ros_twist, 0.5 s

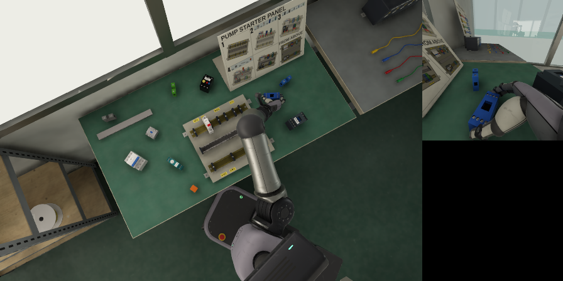R 221 -640 21, 34 -62 -71, -88 -48 0, 70, tips 13 -3 105, 20 80 105, 5 80 105, -8 34 54. Base. Camera 297 -139 1204, 7 -15 -99, -89 -45 0

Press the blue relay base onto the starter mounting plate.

twist: {linear: {x: 0.018, y: 0.022, z: 0.049}, angular: {x: 0.00, y: 0.00, z: 0.22}}
gripper: {position: 0.054}
thumb: {thumb_x: 0.001, thumb_y: 0.015, thumb_z: 0.000}
index: {index_x: -0.001, index_y: -0.009, index_z: 0.000}
middle: {middle_x: 0.000, middle_y: -0.009, middle_z: -0.001}
ring: {ring_x: 0.000, ring_y: 0.000, ring_z: -0.005}
cmd_vel: {linear: {x: 0.000, y: 0.000}, angular: {z: 0.000}}
